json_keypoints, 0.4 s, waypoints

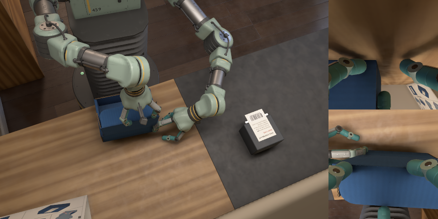R 588 11 1068, 7 3 -100, -48 -88 -6, 76, tips 0 -51 146, 42 17 147, -36 22 147. L 603 96 869, -2 -74 -67, 88 31 -37, 48, tips 0 32 147, 28 -16 146, -28 -14 146. Base. Camera 979 -70 2024, -36 16 -92, 26 96 6
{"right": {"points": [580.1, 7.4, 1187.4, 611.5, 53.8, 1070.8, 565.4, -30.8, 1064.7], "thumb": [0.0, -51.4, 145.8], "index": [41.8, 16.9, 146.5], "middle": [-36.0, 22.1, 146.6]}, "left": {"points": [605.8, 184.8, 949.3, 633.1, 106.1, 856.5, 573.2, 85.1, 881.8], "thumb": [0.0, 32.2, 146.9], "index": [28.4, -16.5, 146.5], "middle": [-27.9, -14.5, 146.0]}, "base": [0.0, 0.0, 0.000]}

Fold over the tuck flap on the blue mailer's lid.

{"right": {"points": [588.2, 6.6, 1170.1, 607.3, 37.4, 1050.0, 569.1, -24.9, 1050.1], "thumb": [0.0, -30.6, 143.7], "index": [20.2, 11.7, 142.2], "middle": [-21.2, 11.8, 142.7]}, "left": {"points": [606.7, 184.2, 949.0, 634.2, 105.5, 856.1, 574.0, 84.4, 881.5], "thumb": [0.0, 32.5, 147.0], "index": [28.4, -16.7, 146.4], "middle": [-27.9, -16.0, 145.8]}, "base": [0.0, 0.0, -0.001]}
